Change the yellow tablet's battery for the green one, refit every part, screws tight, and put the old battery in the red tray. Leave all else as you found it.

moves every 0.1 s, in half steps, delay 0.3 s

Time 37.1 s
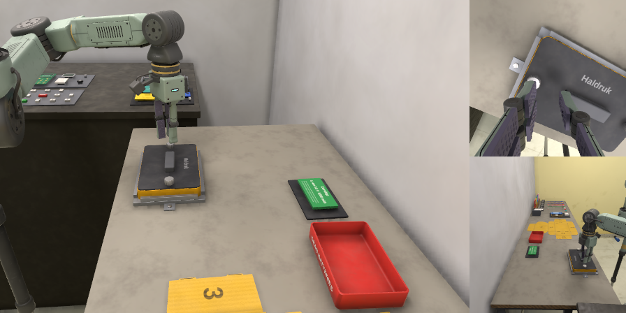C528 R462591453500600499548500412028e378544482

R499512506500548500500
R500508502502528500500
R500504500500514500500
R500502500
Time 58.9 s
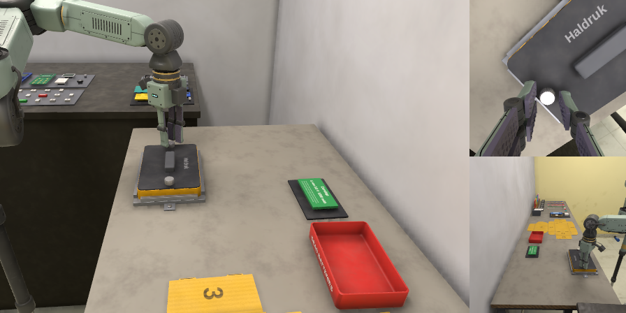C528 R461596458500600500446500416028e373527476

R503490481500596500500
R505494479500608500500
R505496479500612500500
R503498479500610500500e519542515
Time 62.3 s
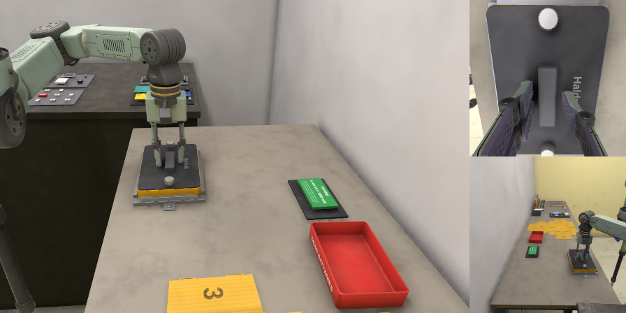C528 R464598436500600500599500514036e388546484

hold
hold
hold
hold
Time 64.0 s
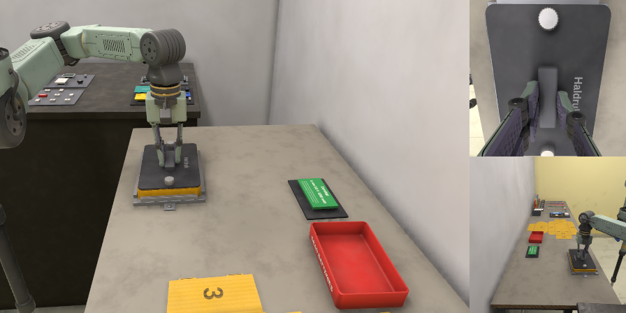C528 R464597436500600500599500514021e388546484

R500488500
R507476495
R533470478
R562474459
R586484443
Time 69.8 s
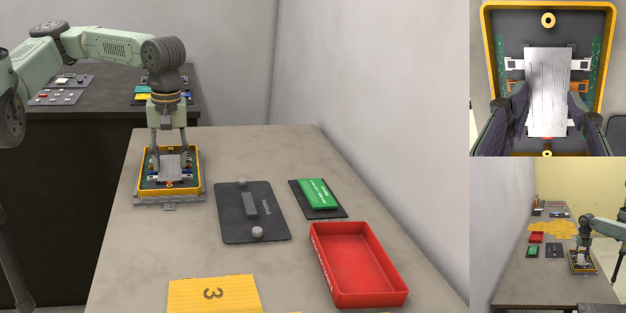C528 R464601436500600500599500514048e388546484

hold
hold
R500510500500500500494
hold
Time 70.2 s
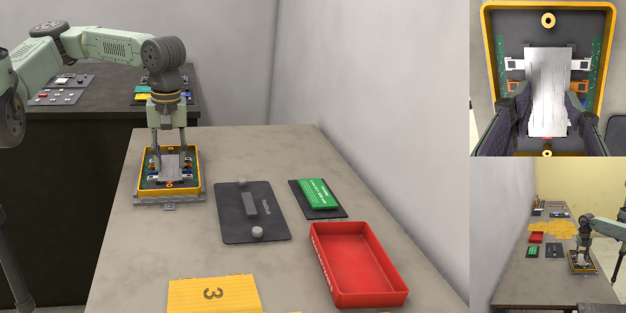C528 R464601436500600500599500514041e388546484

hold
R500500500
R502488502
R508472509
R518462521
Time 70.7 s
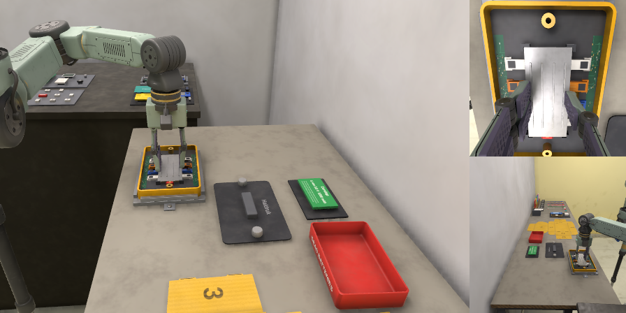C528 R464601436500600500599500514041e388546484

R538470548
R559486574
R569500586
R574508593
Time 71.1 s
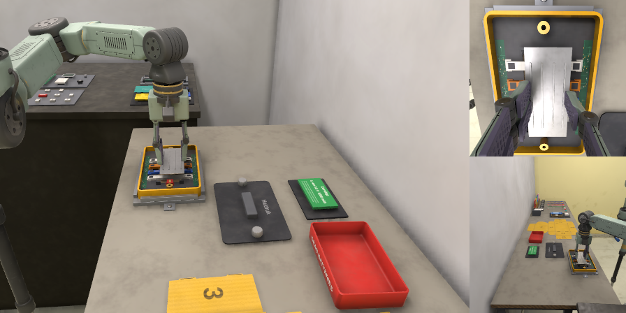C528 R466596438500600500599500514041e388544483

R576516593
R571522588
R559532574
R541538552
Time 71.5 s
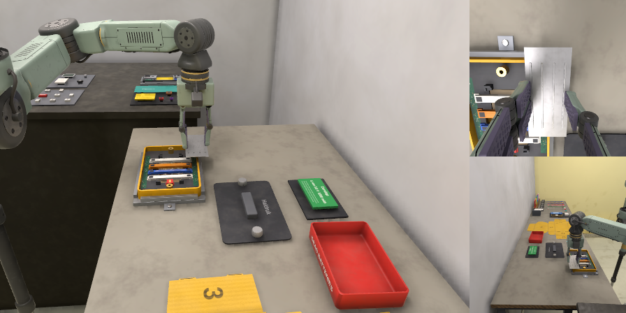C528 R480595456499600499599501514041e395545483

R523540529
R508540509
R502528500
R500516498
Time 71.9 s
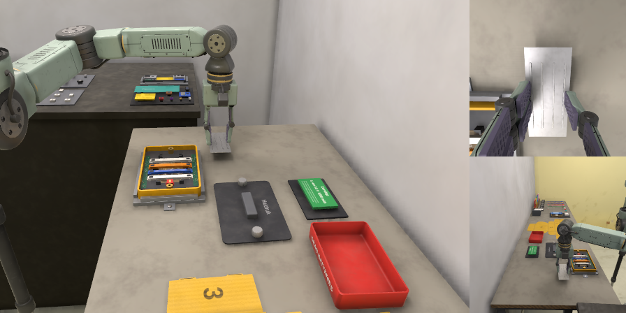C528 R492601471500600500599501514041e403548483

R500506500
R500502500500500500510
R500500500500500500509
R500498500
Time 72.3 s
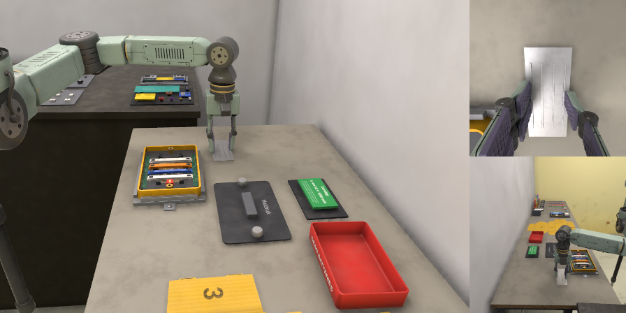C528 R493607472500600500599500514041e404551484

hold
hold
hold
hold
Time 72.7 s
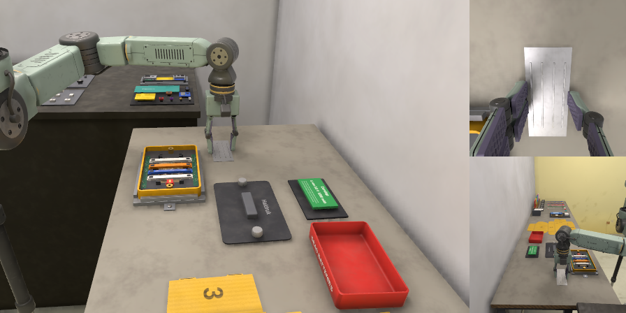C528 R493608472500600500599500514050e404551484

hold
R500484500
R499468496500500500465
R491460483
R482458462e490486500
R467464432
R454474406
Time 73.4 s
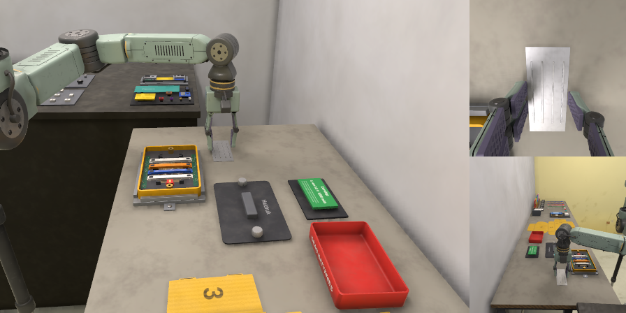C528 R493604472500600500599500514050e404550483

R446482393
R445488389
R445494389
R445496385
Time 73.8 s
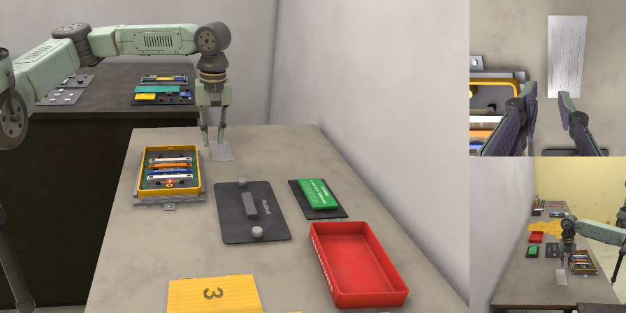C528 R487596459500600501599499514021e400546483

R446502391
R451508401
R464516427
R478522453
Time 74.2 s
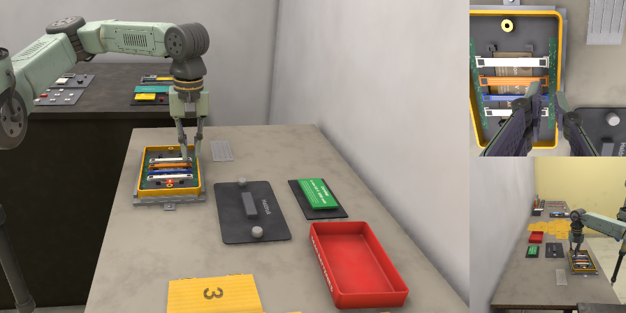C528 R475595435501600501599499514015e399543483

R491520479
R497514494
hold
R502502500
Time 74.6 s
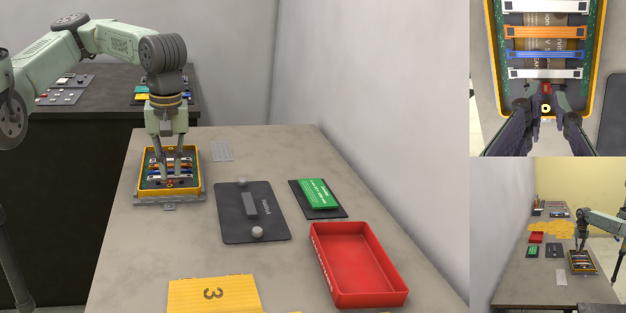C528 R467597419500600501599499514015e403541482

hold
hold
hold
R500500500500502500500
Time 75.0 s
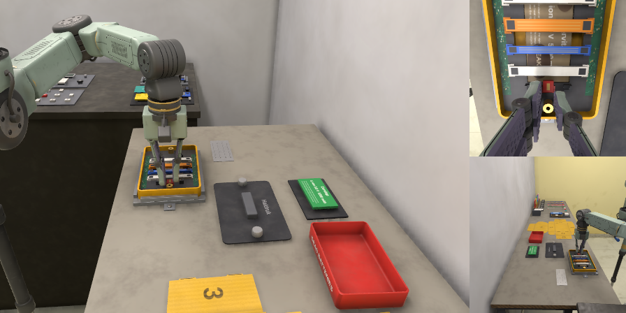C528 R467599418500600500599500514015e403542482

R500500500500504500500
R500502500
R500506500
R500508500
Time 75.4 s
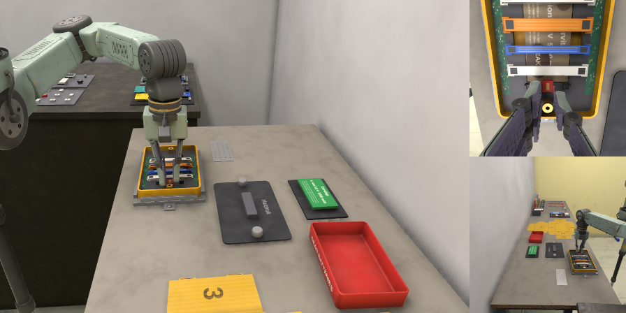C528 R467599418500600500599500513015e403542482

R500510500
R500510500
R500508500
R500506500
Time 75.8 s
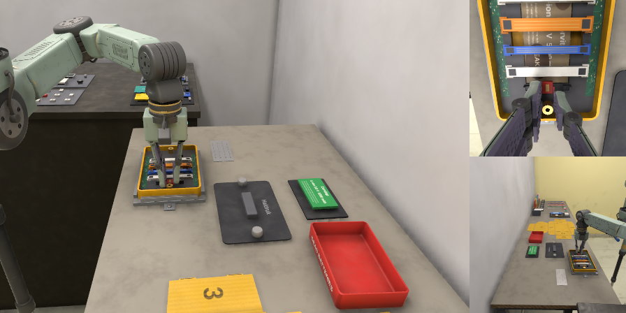C528 R467601418500600500599500513015e403543482

R500506500
R500506500
hold
hold
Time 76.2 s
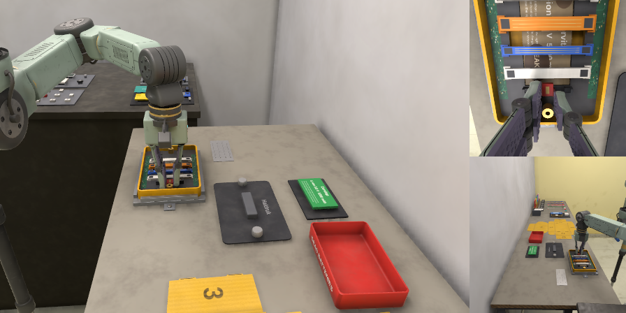C528 R467602418500600500599500513015e403544483

R500504500500500500492
hold
hold
hold
hold
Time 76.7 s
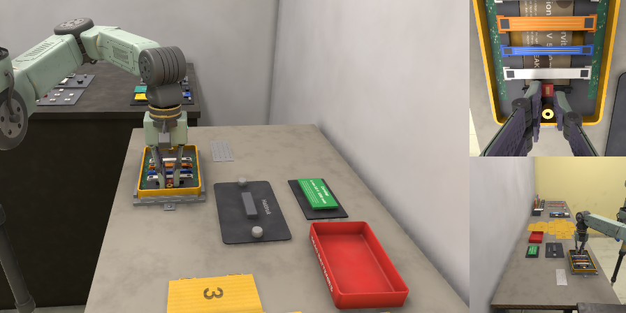C528 R467602418500600500599500513015e403544483

hold
hold
hold
R500500500
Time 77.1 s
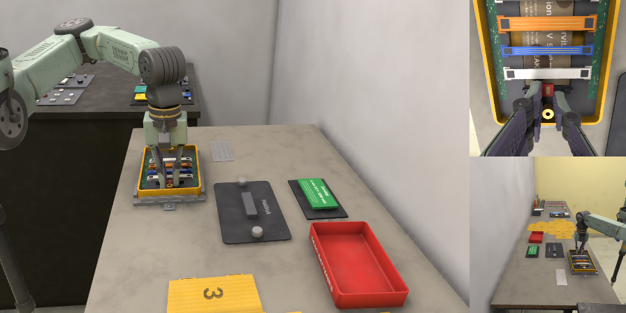C528 R467602418500600500599500513013e403544483

R500494500
R500492500
hold
hold
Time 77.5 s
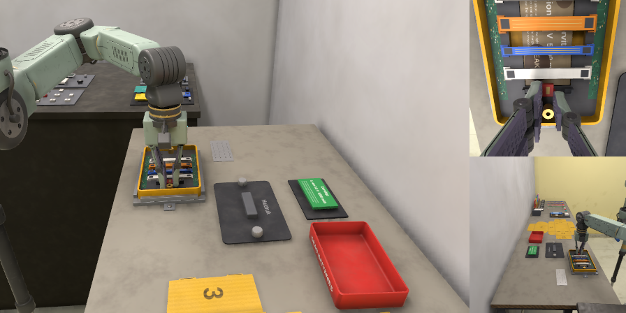C528 R467603418500600500599500513013e403544483

R502484500
R503470495
R515470479
R530478459
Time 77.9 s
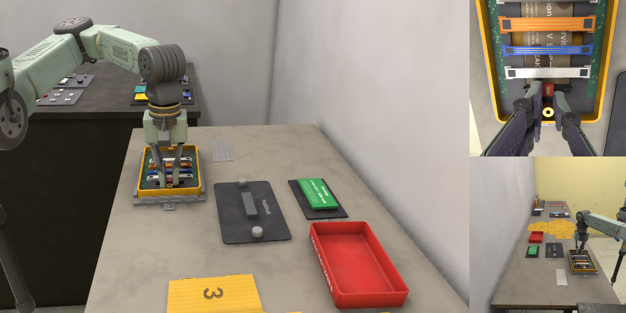C528 R467601418500600500599500513013e403543483

R548496433
R561514415500498500500
R561532415
R553540427498498498500
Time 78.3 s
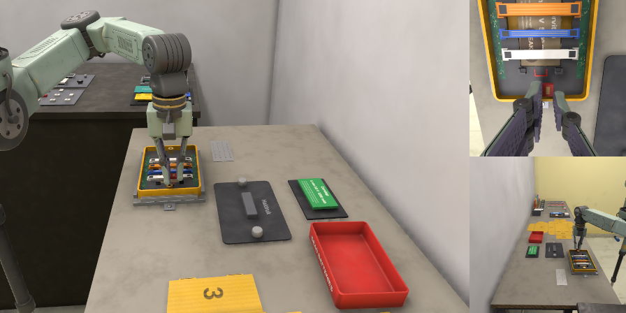C528 R471595412500600500599500513013e409539481

R535542452
R515538477
R505526493
R500514500
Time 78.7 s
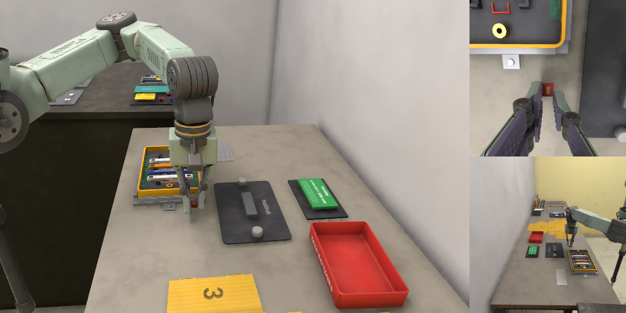C528 R483602395499600500599501514013e433538472

R500508500
R500504500500500500510
R500500500500500500509
hold
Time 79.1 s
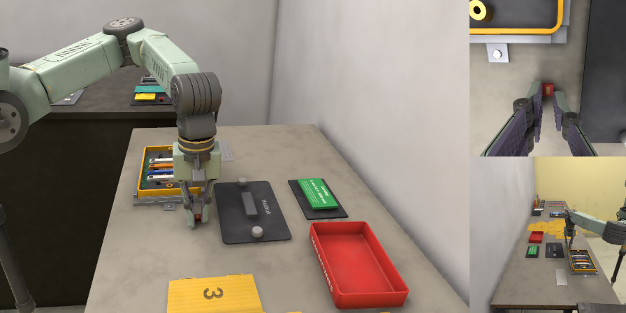C528 R484607394500600500599500514013e437541470

hold
hold
hold
R500486500500500500493
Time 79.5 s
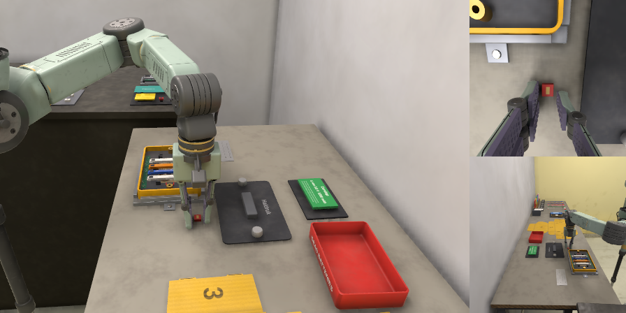C528 R484608394500600500599500514022e437541470

R499470504500506500500
R489460520500528500500
R478458538500552500500
R470464552500572500500
R465472560500582500500
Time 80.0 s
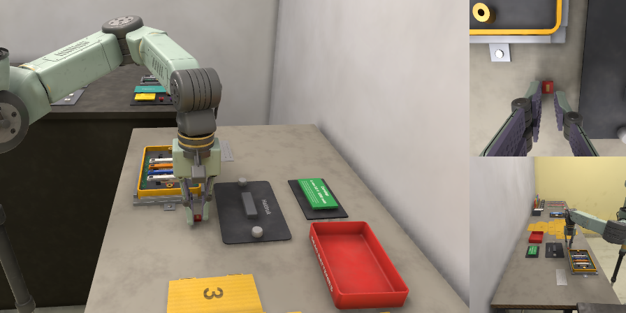C528 R484604394500600500599500512015e436539471

R464480563502586502500
R464486563502588502500
R464492563500588502500e429530526
R466498562500586500500e424512518
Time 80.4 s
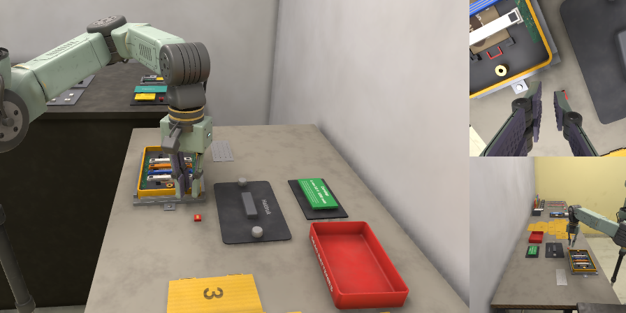C528 R478597404501600499594499465015e424542477

R465504560502584500500e427512514
R470510552502574500500e429496510
R479520536500552502500e450492504
R487526520500530502500
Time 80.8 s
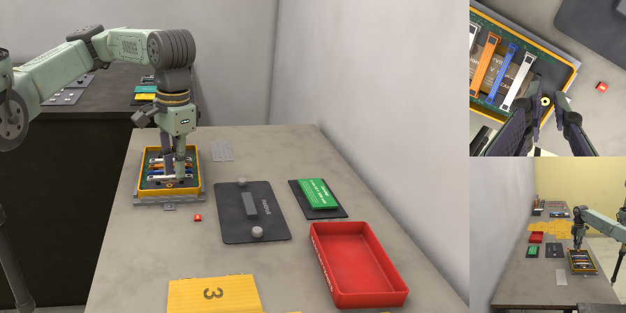C528 R470594418500600499553499415015e408547482

R495522509
R500514502502504500500
hold
R500502500500500500500
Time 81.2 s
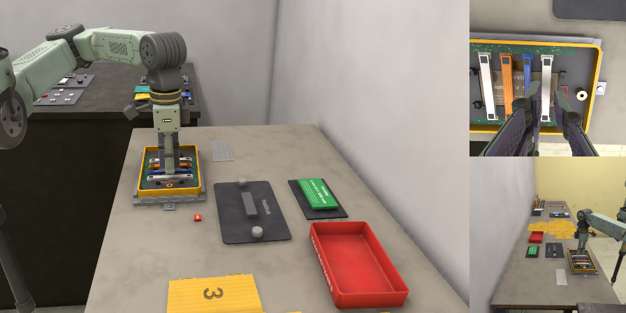C528 R466598426500600499516500401015e397548484

hold
hold
hold
R500506500
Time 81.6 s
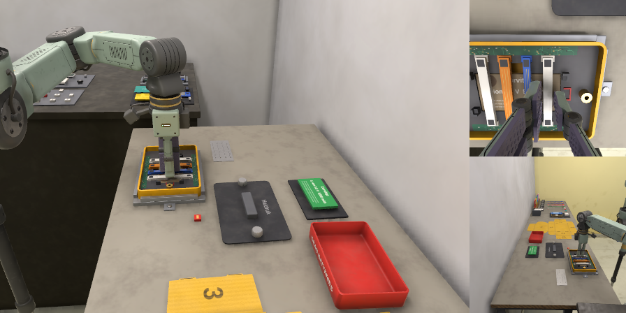C528 R466600426500600500514500401015e397549484

R500512500
R500514498
R500512500
R500512500
